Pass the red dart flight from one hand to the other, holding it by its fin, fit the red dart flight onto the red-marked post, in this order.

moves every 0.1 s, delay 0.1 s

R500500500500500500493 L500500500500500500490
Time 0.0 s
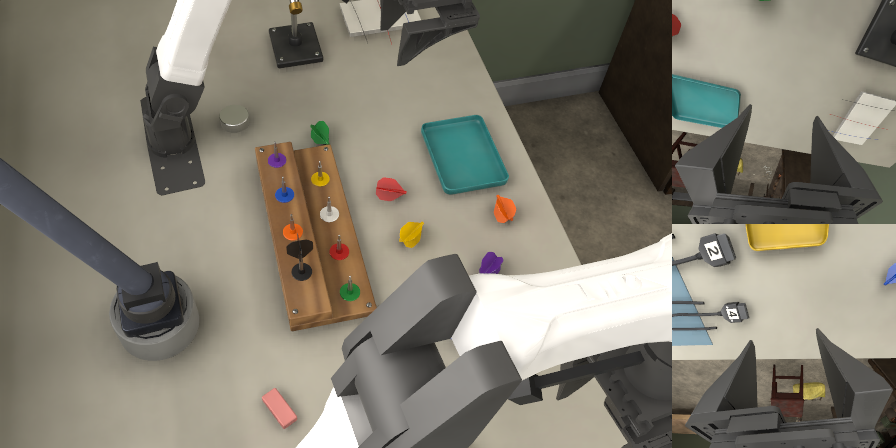C555 R559676310498600501474498597075 L520678452500600499473501596075

R498498503501498498500 L499500497498501498500
R494496508502495495493 L497501492495502495488
R489493511503492490500 L494503485491504492500
R487490514503489486493 L492503479487505489490
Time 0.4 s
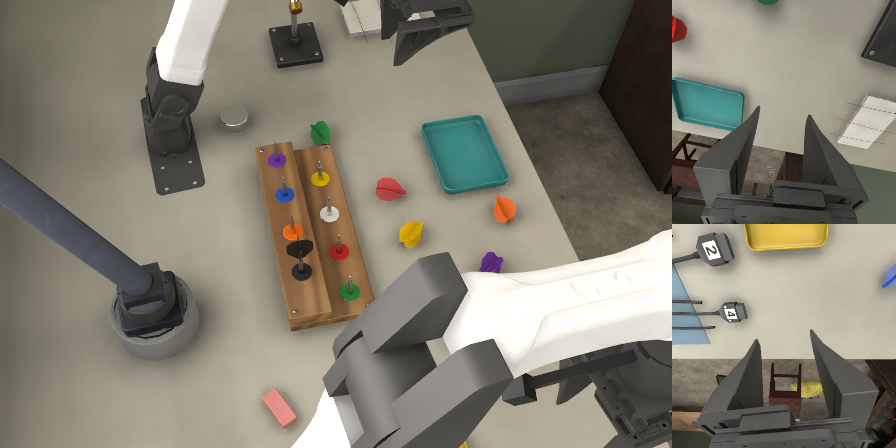C555 R558677312501600502470498595061 L520679450502600494475506597056

R486489516504487484500 L492503476485506486500
R486490516504487483492 L492504475484506486491
R484491517504487483500 L493505475484506486500
R484492518504487483493 L493506475484506486490
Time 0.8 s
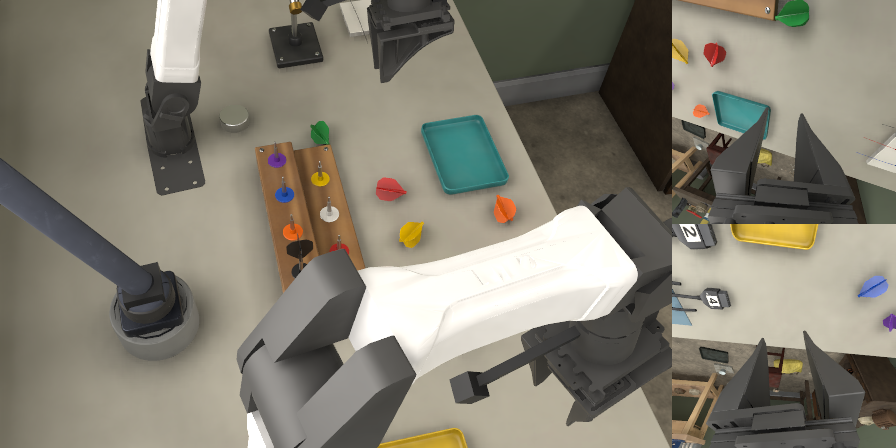C555 R552673319522597511453501589046 L516682439517594471486532594037

R485492518504487484500 L493506475484506486500
R485492517504488484493 L494507475484506486491
R485491517504488484500 L494507475484506487500
R485491517504488483493 L494507474484506486500
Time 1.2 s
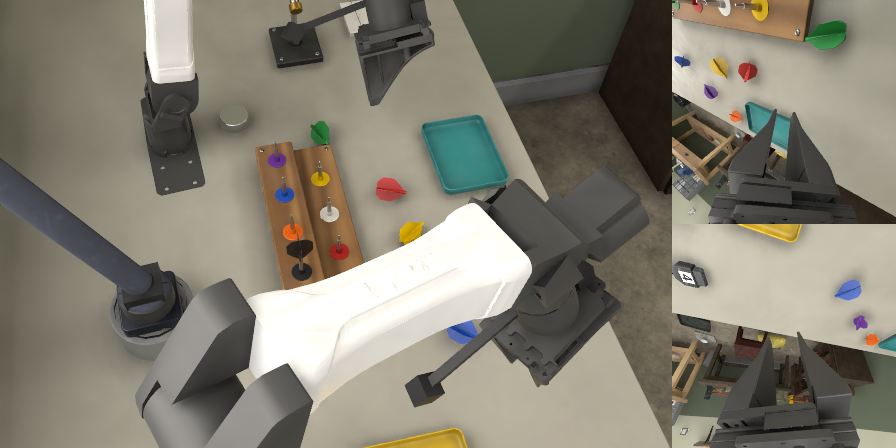C555 R546670326536591520442505581032 L513685430527584452497550586018

R485491517504488483500 L495507473485506486500
R485492517504487483493 L495508472485506487500
R486493515504488485500 L497510475487505490500
R488494513503490487500 L498512477490503494500
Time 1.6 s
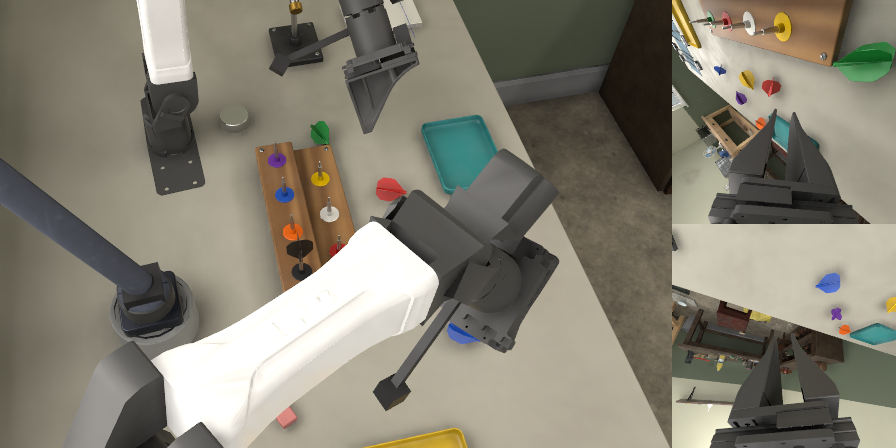C555 R539667334550580534430514570018 L511689419534566433513568572018

R492495508502494491500 L500510482
R497497504 L500505490497501500500
hold
hold
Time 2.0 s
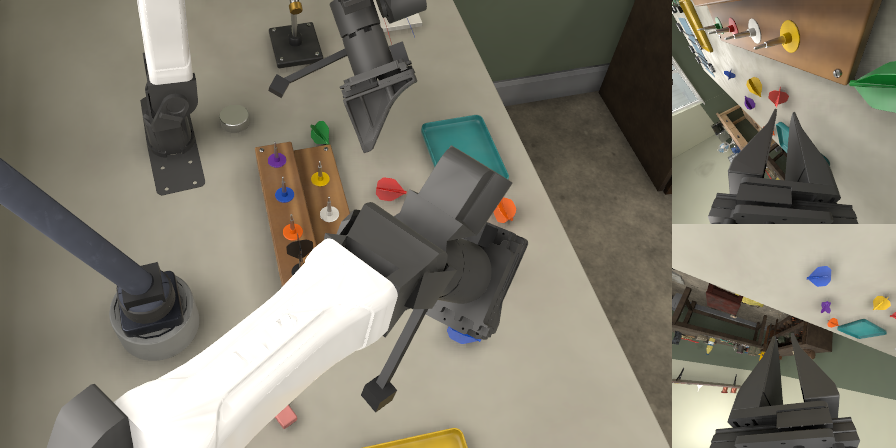C555 R537666336553576538427518566018 L511692415535562430515570569018

L499503496
L502508491499500500500
L505514486
L506517482500500500500
L506515483500499500500
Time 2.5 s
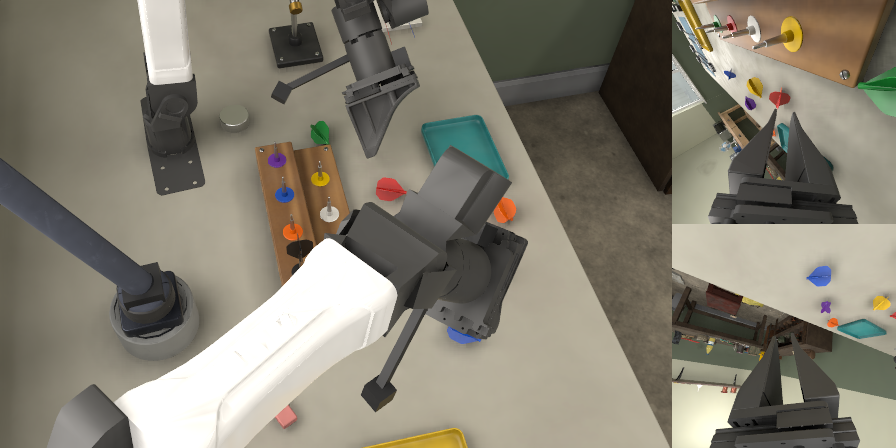C555 R537666336553576538427518566018 L512693413535561429516570569018

L504512486499499500500
L503511488499499500500
L502510491
L501508493500500501500
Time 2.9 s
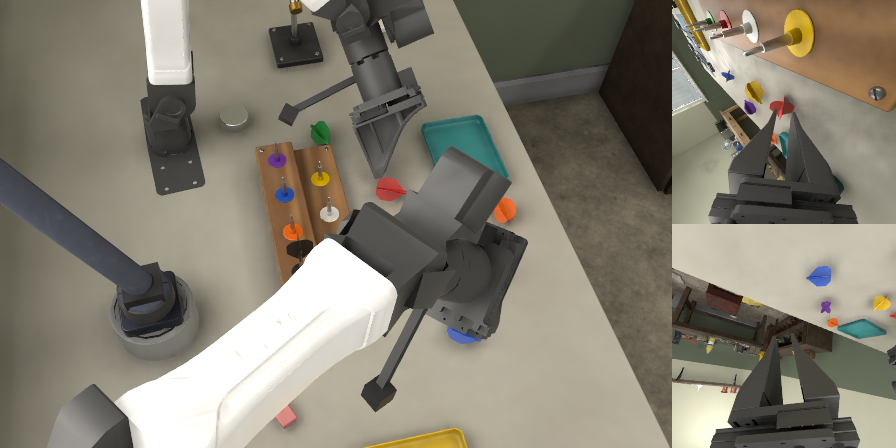C555 R537666336553576538427518566018 L515697407537560429517571568018

hold
hold
hold
L498505499500500501482
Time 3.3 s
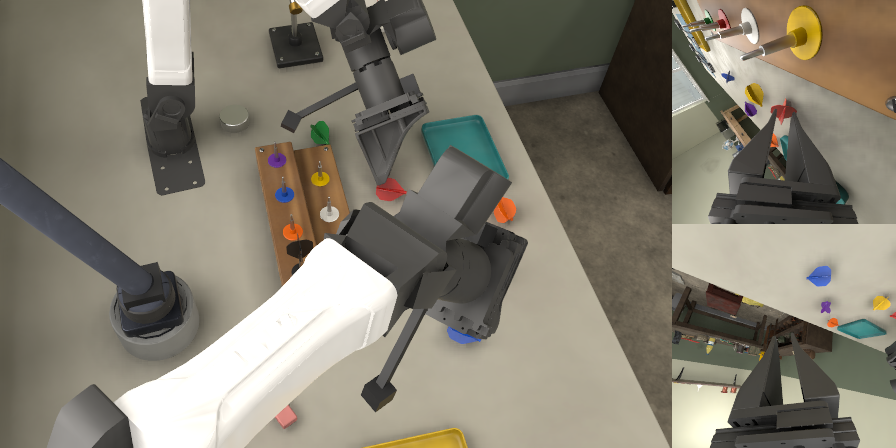C555 R537666336553576538427518566018 L515697405537559428518571568018

hold
hold
hold
R498498502501498496500 L500501500
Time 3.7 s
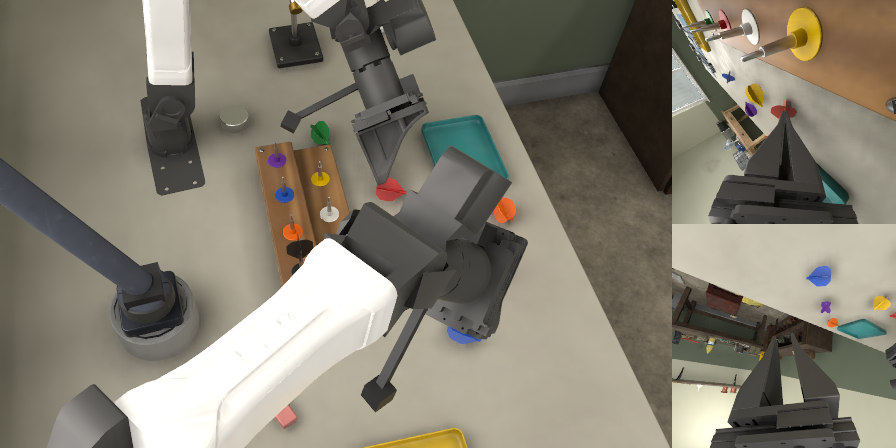C555 R537666336553576538427518566018 L515697405537559428518571568000

R494496506502495493500 L502493501501499500500
R489493511503492489500 L502483499499498502500
R485490516504490486500 L503471496497497505500
R483489518505489484500 L505463492494495508500
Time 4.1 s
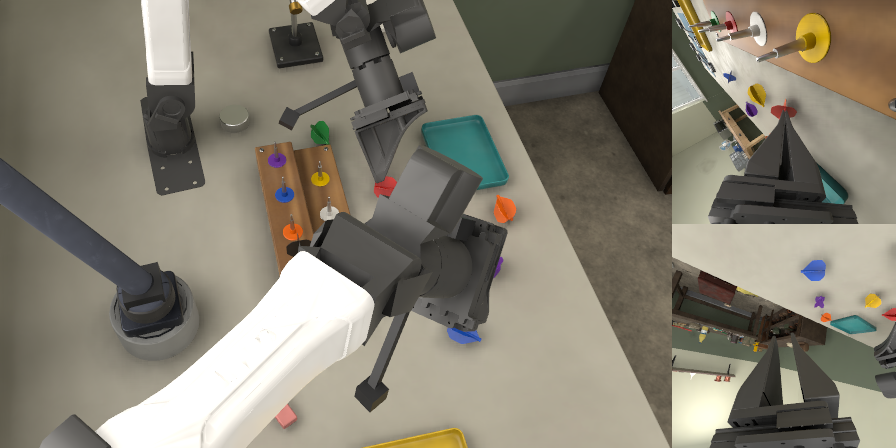C555 R533664340557568546424524560018 L515694405536560428513573567000

R483489518505488483500 L506460489492492511500
R483490518505488483500 L504461486491491513500
R483490518505487483500 L502463484491492514500
R483491519505487483500 L502464483491492514500
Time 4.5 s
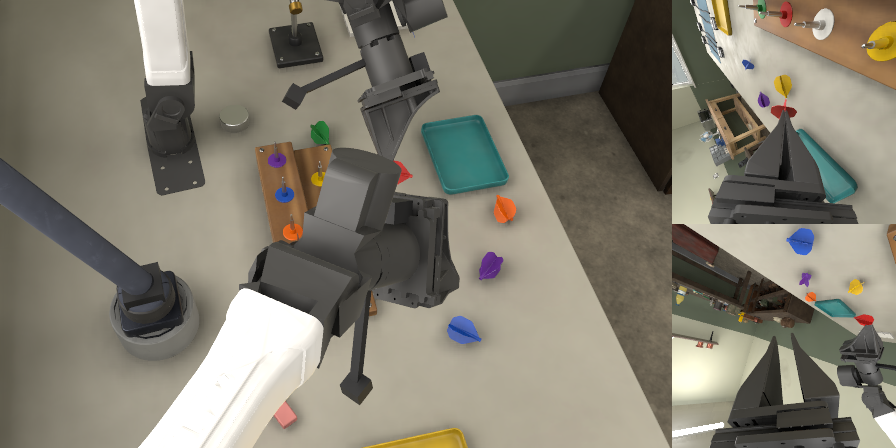C555 R526661347561554558421535550018 L516683402534559427494579561000

R483491519505488483500 L503464483491491514500
R483491520505488483500 L503464483491491515500
R484491521505488483500 L502463482491492515500
R485491522505487483500 L502463480490492514500
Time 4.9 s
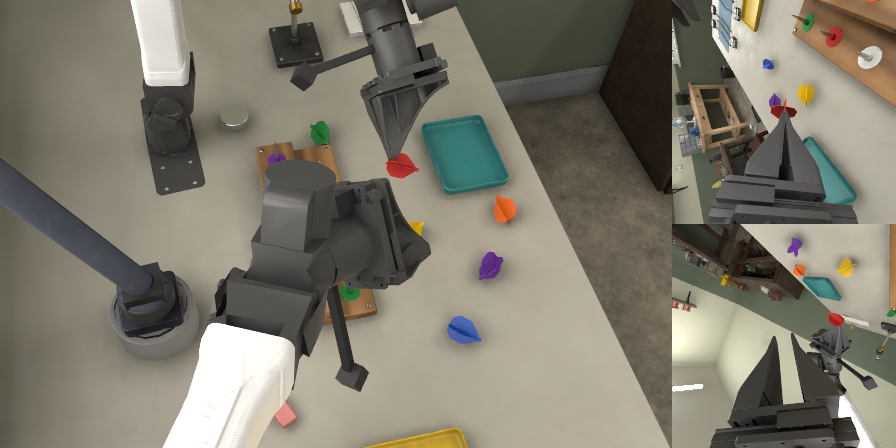C555 R520657355559537571422549539018 L517672396531558424470581550000

R485493522504487484500 L501463479490491514500
R486495523504487484500 L501464479491491515500
R488497525504486484500 L501464480491492515500
R493496525504489487500 L500467482492493513500
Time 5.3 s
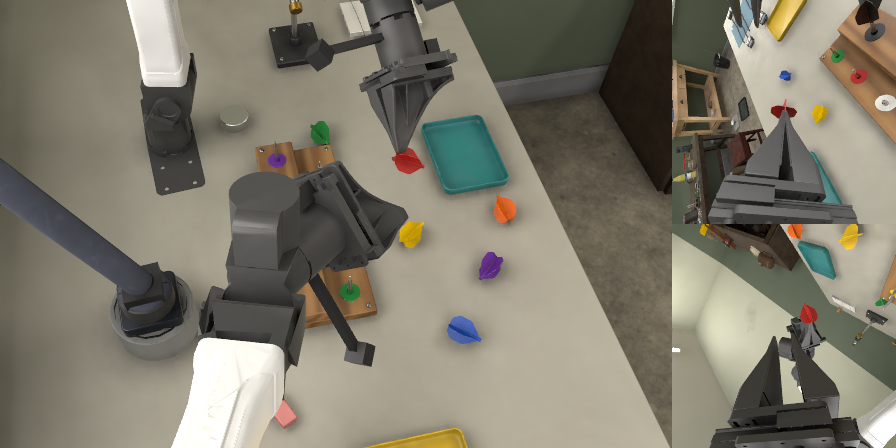C555 R514654363552520583428563530018 L518661388528556422447577536000

R500492524504493491500 L499471485493494511500
R503491518 L499478489495496507500
R502493511502498498500 L499485493
L498489496498499500500
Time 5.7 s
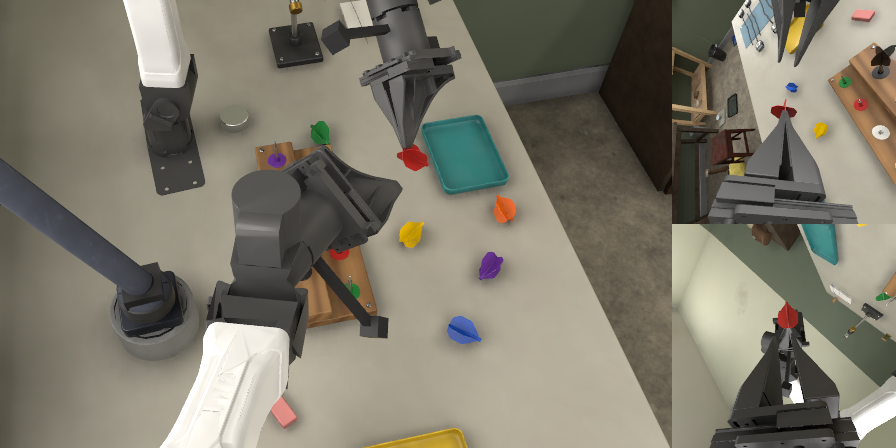C555 R514653371547513587433569526018 L519654384527554420434571526000

hold
hold
hold
R504495510504498502500
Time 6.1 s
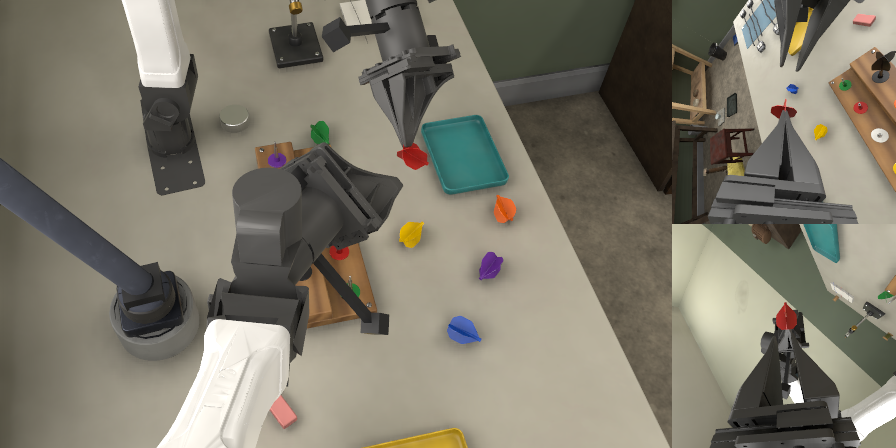C555 R514652371547512587433569527018 L519653383527554420434571525000

R508495517507497505500
R510496520507497506500
R509496519507497505500
R508496516506497503500
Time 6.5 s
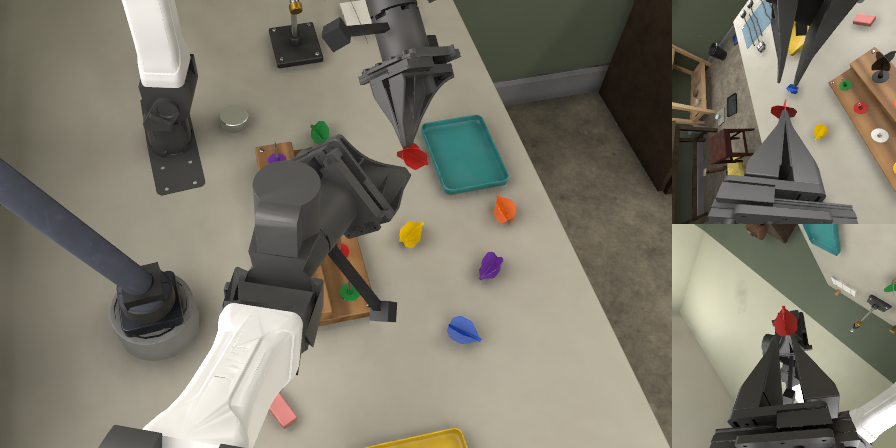C555 R517653377544509590428562529018 L519653383527554420434571525000

R507497512504498503500
R505496509503498502500
R504495508
R503496505503499501500
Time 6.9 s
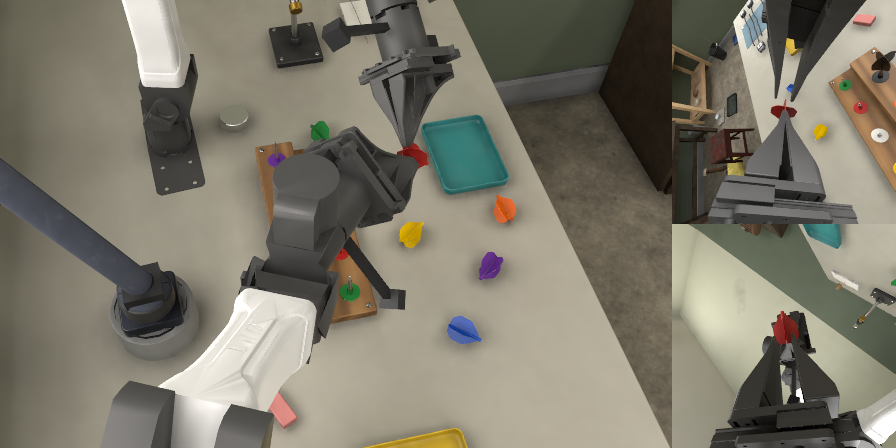C555 R519654379542508591426560529018 L519653383527554420434571525000

hold
R501495503
hold
R501496503502500500482
hold
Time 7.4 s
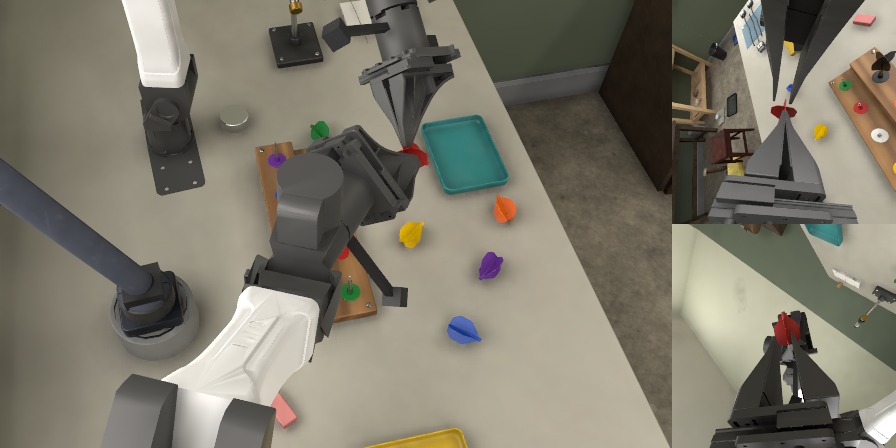C555 R520653380541507591425559530018 L519653383527554420434571525000

hold
R501495502502500500500
L497495499499501499518
hold
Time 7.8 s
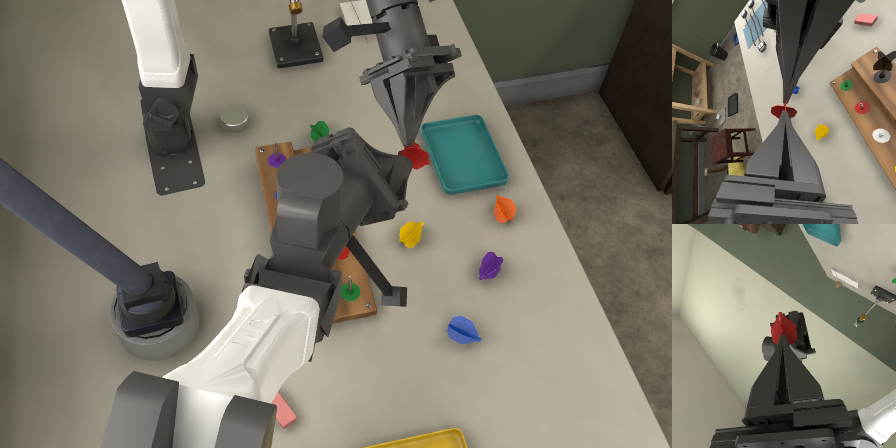C555 R519654380541507591425559529000 L519653384528553420434571524000

hold
L497495498
L497495500
L494494506500500499500
L489494513500500497500
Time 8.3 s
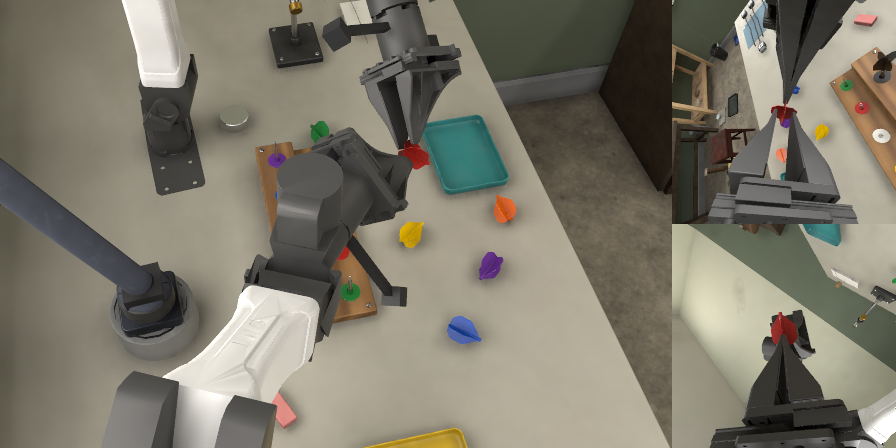C555 R519654380541507591425559529000 L519652384528553420434571524018

R499497500500497502500 L487495521501498491500
R496500498498494505500 L484499524502496486500
R491502497496490508500 L479507524503495483500
R488502498496487509500 L475515523503494482500
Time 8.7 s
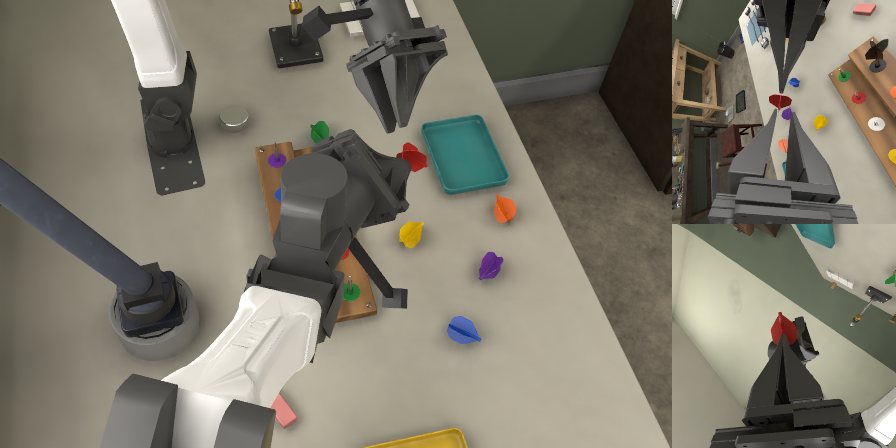C555 R519655380537511592422558525000 L515652391535552422440577524018

R487503498496485510500 L473521522503494482500
R487505498495484511500 L473522520503494482500
R487507499494485512500 L477519515503495484500
R487508500493485511500 L482516511502497487500
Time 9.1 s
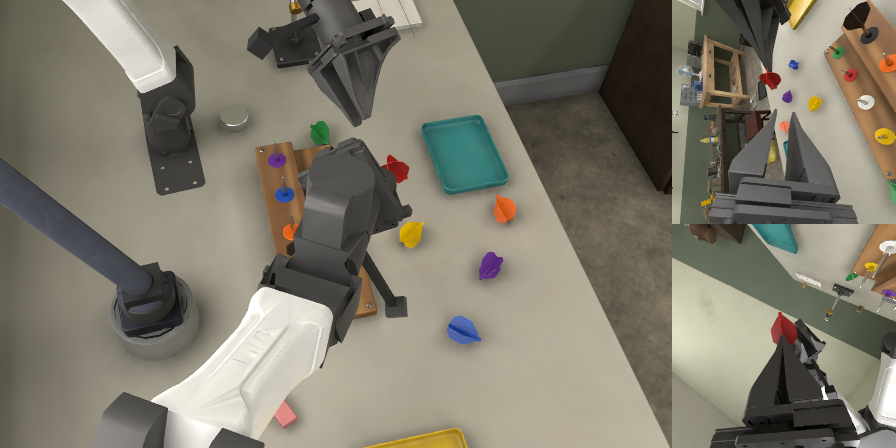C555 R514659379517522596412548504000 L506659399553545428456587523018

R488509500493485510500 L490510505501499492500
R489511498493484510500
R489513497493484511500
R488513497493484511500
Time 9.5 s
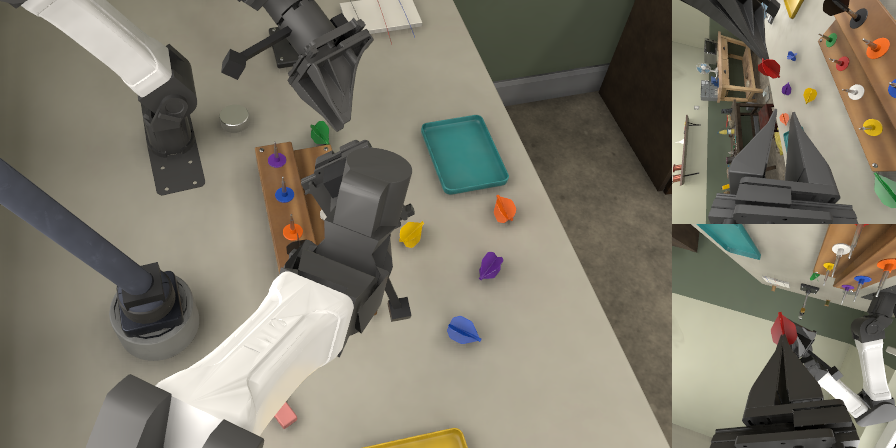C555 R509663379493531595408535482000 L501663402560541431464591523018

R489512497493484511500
R491512497493484511500
R492512498494485512500
R492512499494485511500
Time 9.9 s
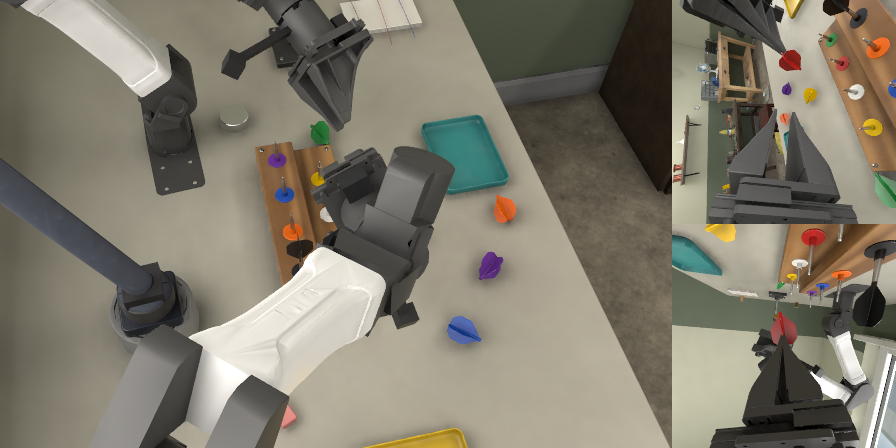C555 R504668377468536588410519460000 L501663402560541431464591523018

R493515499496489508500
R496517499498494505500
R498513499
R499509499499499502500
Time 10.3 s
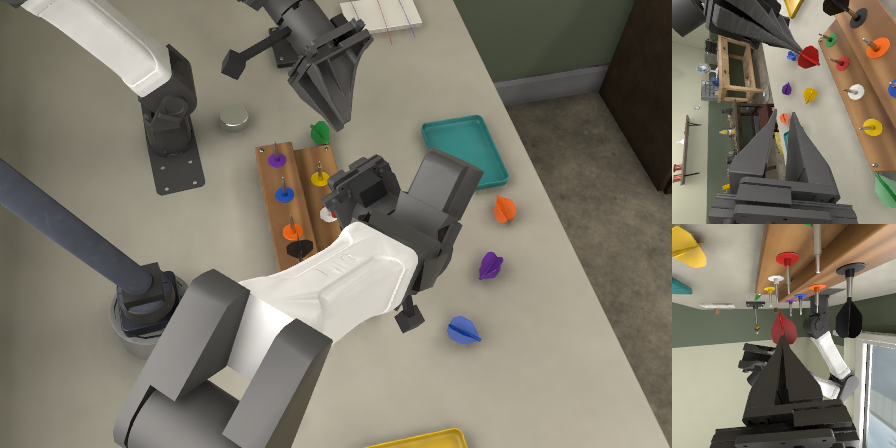C555 R501674377452537580416507446000 L501663402560541431464591523018

hold
hold
R498505496498501503500
R497505493497502504500
